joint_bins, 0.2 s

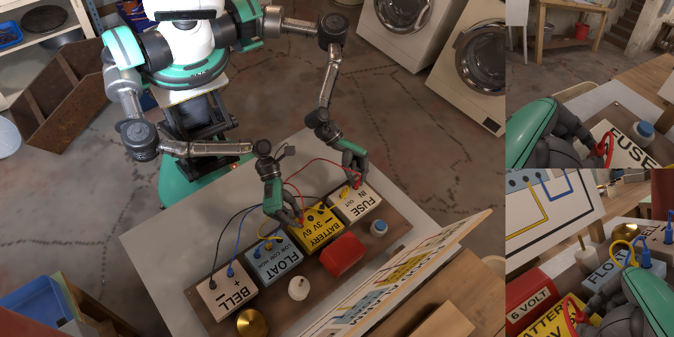R joints 95 15 -89 78 23 -73 147, 727 16 75, 64 44 -63, 58 -81 2, 0, tips 16 37 124, 16 58 126, 7 46 63, -11 43 55, -22 42 51. L joints 107 51 -104 99 -151 66 -27, 706 237 73, 71 -32 -63, -41 -91 1, 0, tips 16 -36 124, 16 -57 125, 6 -45 62, -10 -43 56, -22 -42 50. Torso joints 169. Base. Camera 1037 -317 982, -48 28 -83, 50 87 1

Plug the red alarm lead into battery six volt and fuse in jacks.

129 129 128 129 129 127 128 0 128 128 128 128 128 128 128 128 128 128 128 128 128 128 128 129 129 128 129 128 129 128 0 128 128 128 128 128 128 128 128 128 128 128 128 128 128 128 128 128 128 128
